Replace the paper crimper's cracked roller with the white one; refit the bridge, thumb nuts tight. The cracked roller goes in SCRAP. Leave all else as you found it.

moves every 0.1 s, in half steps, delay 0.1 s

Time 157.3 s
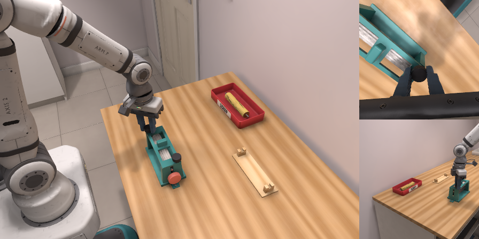C543 R464665417501600500410501544026e410542376

R500500500501626503500
R500500500502626501500
R500500500502624501500
R500500500502624501500
R500500500502624501500
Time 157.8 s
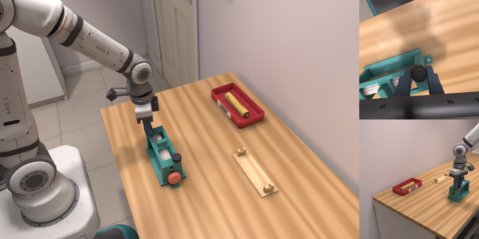C543 R464665417501600500497500600026e410543376

R500500500502624501500
R500500500502624501500
R500500500502626501500
R500500500502626501500
R500500500500624500500
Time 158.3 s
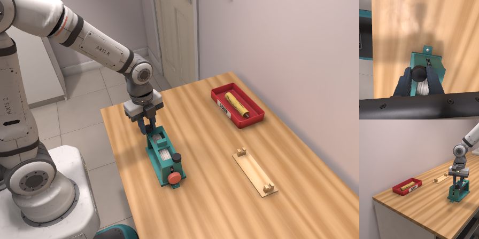C543 R464665417500600500587500550026e410543376

R500500500500624500500
R500500500500598500500
R500500500500554500500
hold
hold
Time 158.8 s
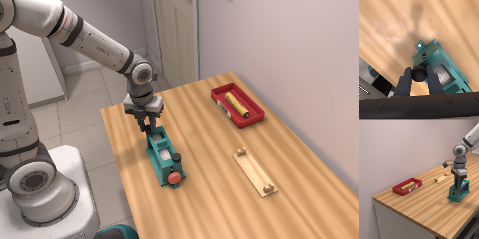C543 R464665417500600501597500475026e410543376

hold
R500500500500498500510
R500500500500500500508
hold
hold
R500498500500474500500
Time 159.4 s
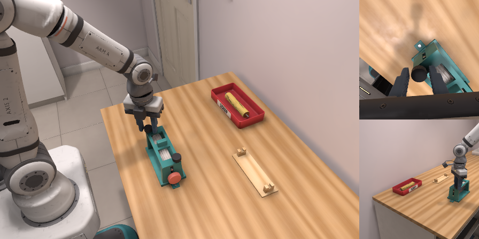C543 R464665417500600501597500475034e410543376

R500498500501428498500
R500500500501390498500
R500500500500378500500
R500500500500376500500
R500500500500376500500
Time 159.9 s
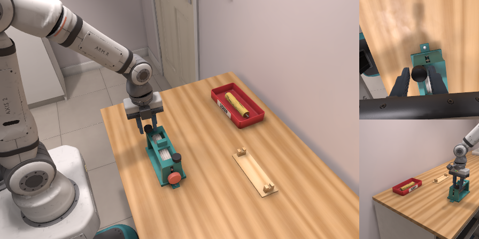C543 R464665417500600501593499537034e410543376

R498500499500376500500
R500500500498376499500
R500500500501374498500
R500500500501374498500
R500498500500376500500
